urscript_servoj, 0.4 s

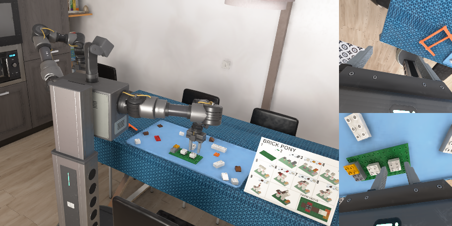R joints 104 81 -117 120 -77 -5 -43, 349 -506 67, 0 0 -100, -16 -99 0, 44. L joints -31 135 40 115 -72 33 147, 444 388 311, 0 0 -100, 0 -100 0, 110. Torso joints 673. Base. Camera -1214 -964 1025, 84 34 -41, 40 -91 7
servoj([1.8166, 1.4158, -2.0427, 2.0962, -1.3497, -0.0825, -0.7500]) # right
rq_move(152) # right
servoj([-0.5354, 2.3553, 0.6895, 2.0022, -1.2578, 0.5826, 2.5603]) # left
rq_move(0) # left
set_torso([0.673])
set_base([0.000, 0.000, 0.0000])

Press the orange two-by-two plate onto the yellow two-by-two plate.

servoj([1.8080, 1.3554, -2.0146, 1.7767, -1.3533, 0.0085, -1.0169]) # right
rq_move(184) # right
set_base([0.000, 0.000, 0.0003])
